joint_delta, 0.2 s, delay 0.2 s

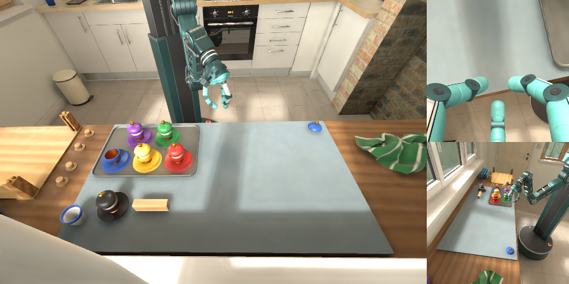R joints 27 38 121 23 -106 171, 530 -167 171, 26 0 -97, -97 0 -26, 29, tips 0 -23 152, 20 12 152, -20 11 152. Torso joints 575. Base. Camera 986 -555 628, -53 39 -75, 63 78 -4

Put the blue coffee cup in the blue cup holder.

R497499496496504498501t500500501i500500500m500500500 B406509393
